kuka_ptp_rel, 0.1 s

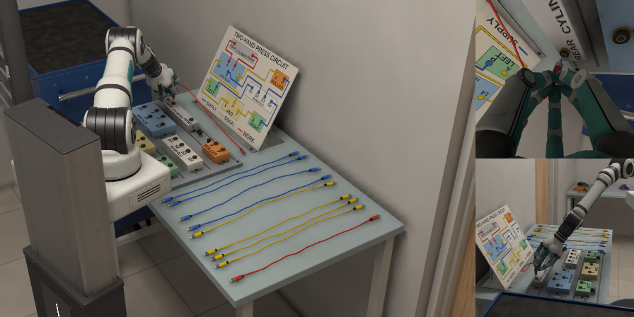R joints -46 72 53 -42 27 -8, 696 549 110, 59 17 -79, -1 98 19, 8, tips 0 -12 147, 11 -3 147, 8 10 147, -6 8 147, -10 -4 147. Torso joints 793. Base. Camera -755 -1280 1346, 58 59 -55, 71 -70 0

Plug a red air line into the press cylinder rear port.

PTP_REL {A1 0.25, A2 -0.37, A3 1.31, A4 -0.68, A5 -1.73, A6 1.08}
GRIP(4.9)
